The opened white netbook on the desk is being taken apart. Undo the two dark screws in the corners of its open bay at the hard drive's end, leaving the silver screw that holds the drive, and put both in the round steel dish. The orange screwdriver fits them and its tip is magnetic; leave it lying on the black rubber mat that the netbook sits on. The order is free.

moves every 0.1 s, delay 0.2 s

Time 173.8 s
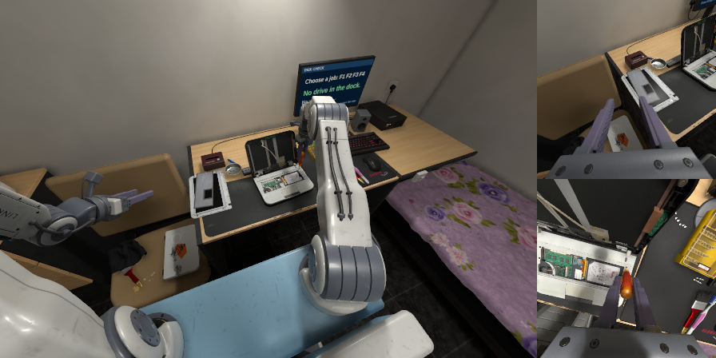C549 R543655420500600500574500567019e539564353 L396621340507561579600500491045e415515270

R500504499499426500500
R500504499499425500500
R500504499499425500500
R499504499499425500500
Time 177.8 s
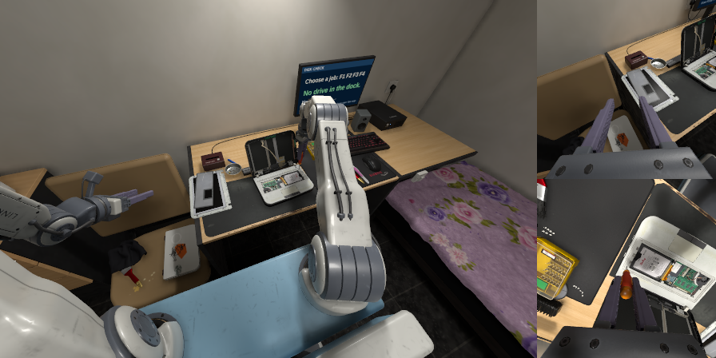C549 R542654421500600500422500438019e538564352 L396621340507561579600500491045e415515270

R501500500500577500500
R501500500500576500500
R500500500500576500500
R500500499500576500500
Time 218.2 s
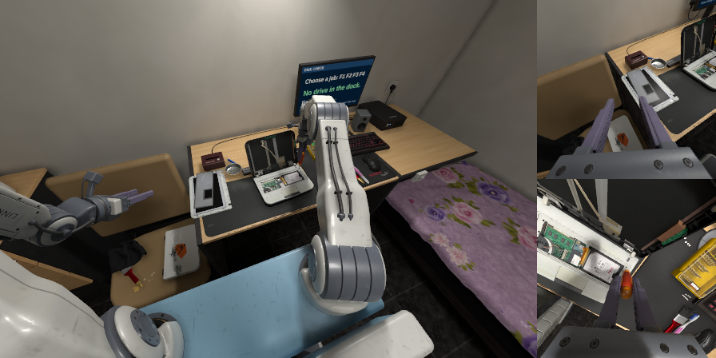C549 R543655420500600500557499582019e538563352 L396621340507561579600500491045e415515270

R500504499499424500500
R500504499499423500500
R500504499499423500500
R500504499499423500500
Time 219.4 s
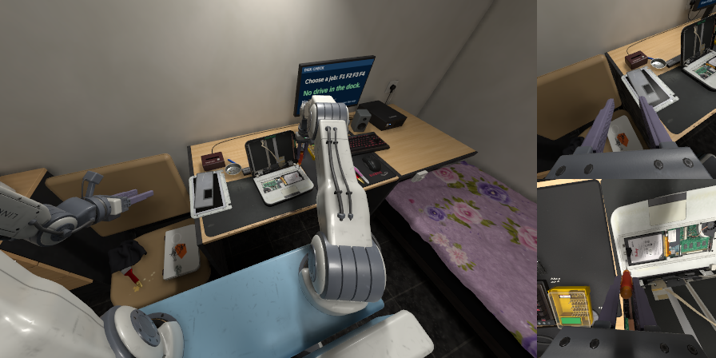C549 R542655421500600501403500476019e538563352 L396621340507561579600500491045e415515270

R500504498499424500500
R500504498499424500500
R500504498499424499500
R500504498500424499500
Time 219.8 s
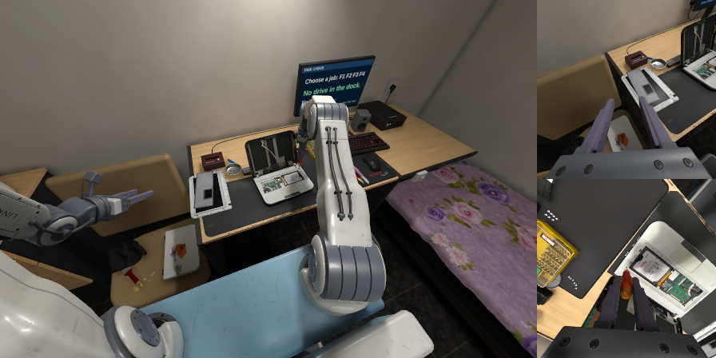C549 R542655421500600501450500413019e538563352 L396621340507561579600500491045e415515270

R500504498500423500500
R500504498500423500500
R501504498499423500500
R501504498499424500500
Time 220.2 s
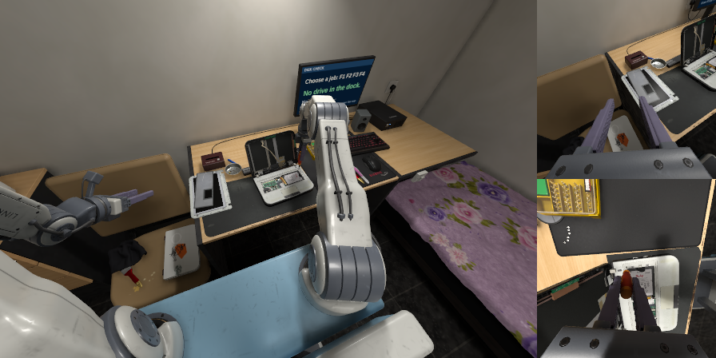C549 R542655420500600501538501407019e538563352 L396621340507561579600500491045e415515270

R501503499499427500500
R501499500500446500500
R501495501500472500500
R500494501500508500500
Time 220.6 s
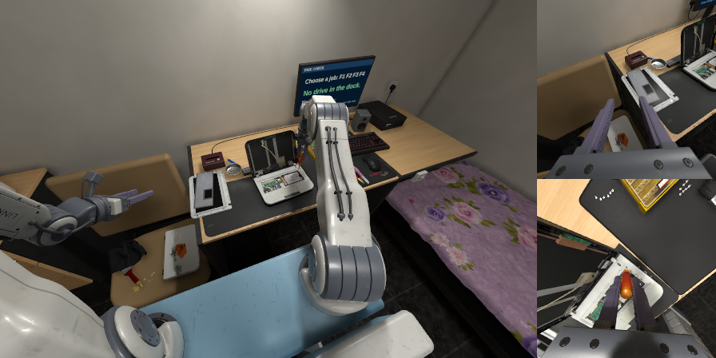C549 R542655420500600500588500453019e538563352 L396621340507561579600500491045e415515270

R500494501500539500500
R500497501500561500500
R500499501500571500500
R500500501500575500500
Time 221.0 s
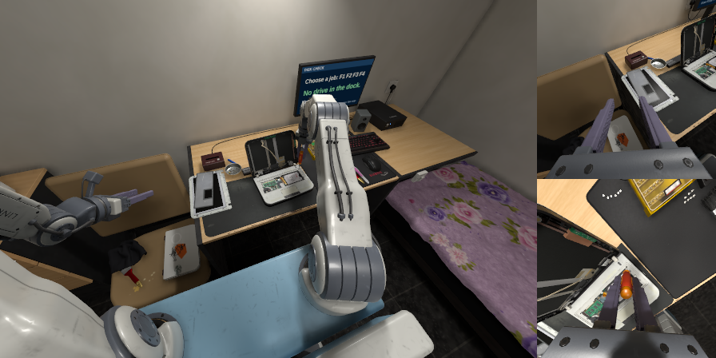C549 R542653420500600500585500447019e538563352 L396621340507561579600500491045e415515270

R500501500500576500500
R500501500500576500500
R500501500500576500500
R500501501500576500500
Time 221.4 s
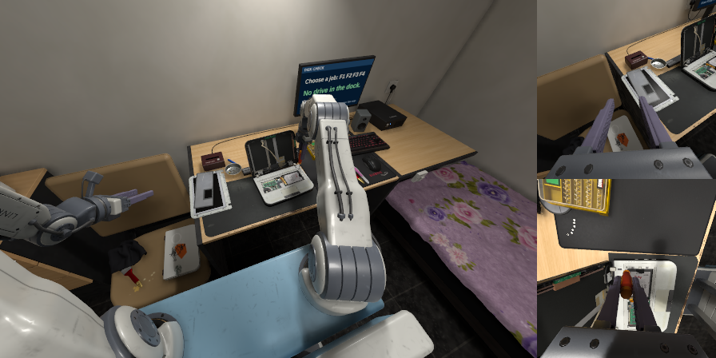C549 R542653421500600500521500402019e538563352 L396621340507561579600500491045e415515270

R500501501499576500500
R500501500499576500500
R501500500499576500500
R501499500500576499500
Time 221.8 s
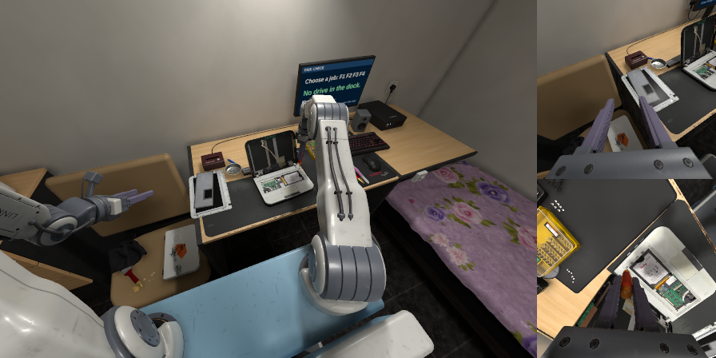C549 R542654421500600500444500417019e538563352 L396621340507561579600500491045e415515270

R501499500500576499500
R500500500500576500500
R500500500500576500500
R500500500500577500500
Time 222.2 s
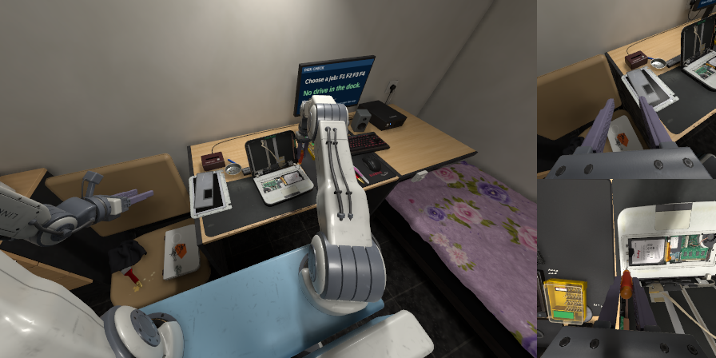C549 R543654421500600500400500494019e538564352 L396621340507561579600500491045e415515270

R501500500500577500500
R501500499500576500500
R501500499500576500500
R500500499500576500500
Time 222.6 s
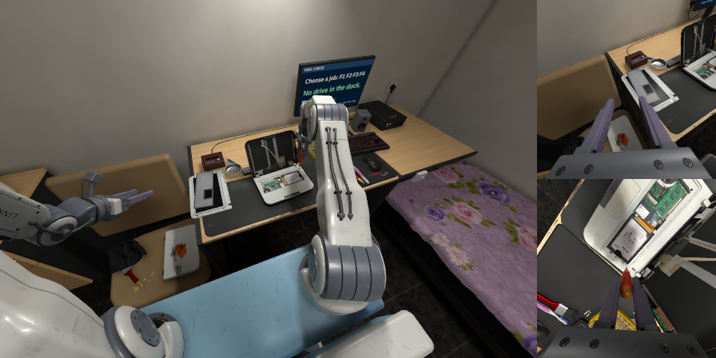C549 R543654421500600500421500561019e539564352 L396621340507561579600500491045e415515270

R500500500500576499500
R500500500500576499500
R499501499500573500500
R499504498500554500500
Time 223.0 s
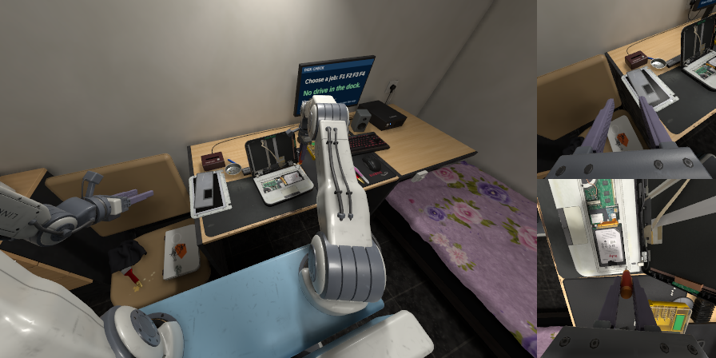C549 R543654421500600500489500599019e539564352 L396621340507561579600500491045e415515270

R500507498500532500500
R500506498
hold
hold
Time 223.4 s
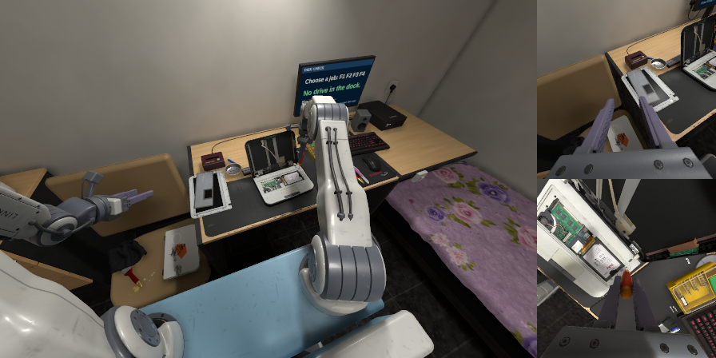C549 R543655420500600500545500589019e539564352 L396621340507561579600500491045e415515270

hold
hold
hold
hold
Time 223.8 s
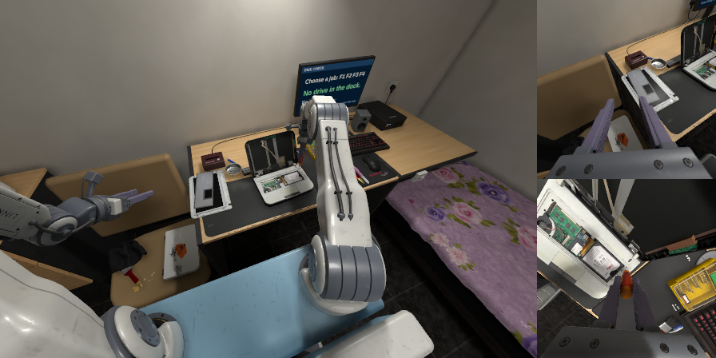C549 R543655420500600500546500589019e539563352 L396621340507561579600500491045e415515270

R500505499500477500500
R500504499500454500500
R500504499500435500500
R500504499499427500500
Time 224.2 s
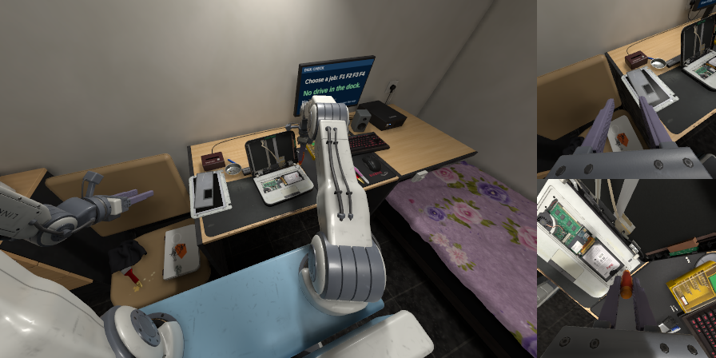C549 R543655420500600500531499595019e539563352 L396621340507561579600500491045e415515270

R499504499499424500500
R499504499499423500500
R499504499499422500500
R499504499499422500500
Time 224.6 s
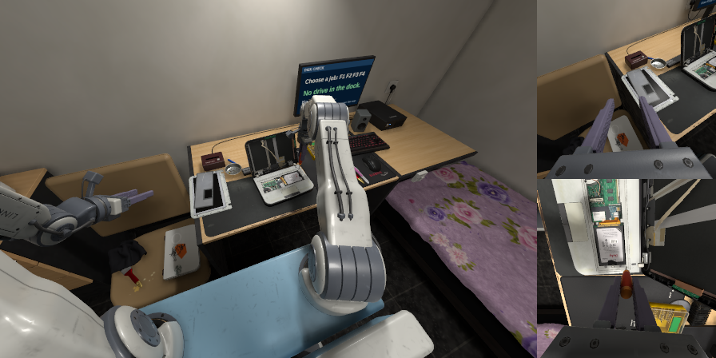C549 R543655421500600501465499594019e539563352 L396621340507561579600500491045e415515270

R499504499499422500500
R499504498499422500500
R499504498499422500500
R499504498499422500500
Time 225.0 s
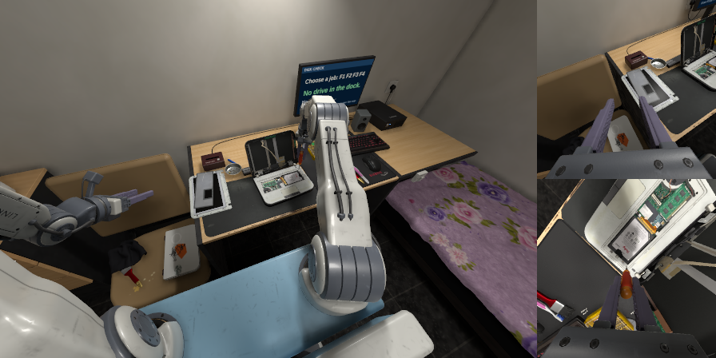C549 R543655421500600501408500538019e538563352 L396621340507561579600500491045e415515270

R500504498499423500500
R500504498499423500500
R500504498499423500500
R500504498499422500500
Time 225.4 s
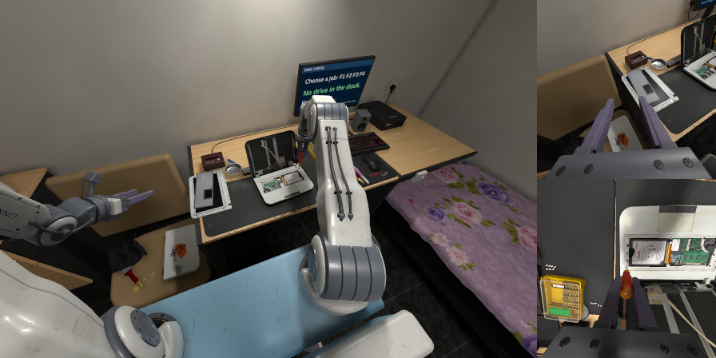C549 R542655421500600501409500459019e538563352 L396621340507561579600500491045e415515270

R500504498499422500500
R500504498499422499500
R500504498500422499500
R500504498500422500500
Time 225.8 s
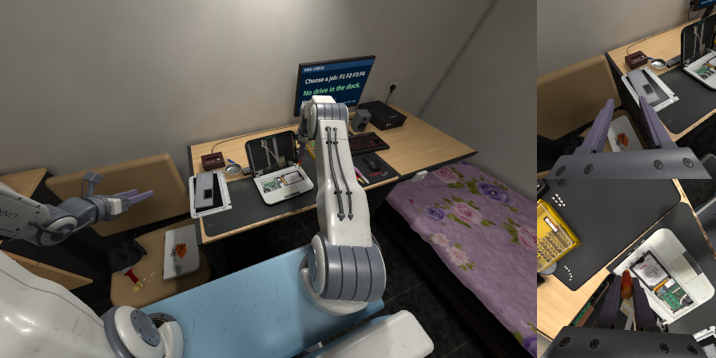C549 R542655421499600501467500406019e538563352 L396621340507561579600500491045e415515270

R500504498500422500500
R501504498499423500500
R501504498500423500500
R501504499500426500500
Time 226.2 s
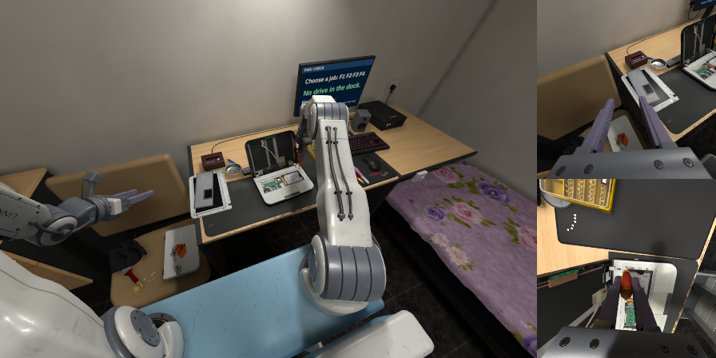C549 R542655420500600500555501417019e538563352 L396621340507561579600500491045e415515270

R501499500500445500500
R501495501500471500500
R500494501500508500500
R500494501500539500500
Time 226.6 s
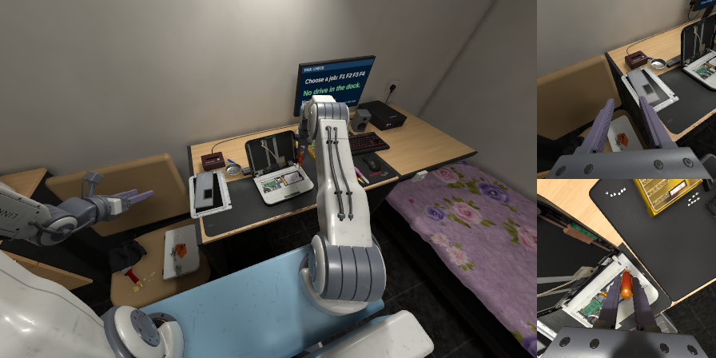C549 R542655420500600500593500463019e539563352 L396621340507561579600500491045e415515270

R500497501500560500500
R500500501499570500500
R500501501499574500500
R500501501500576500500
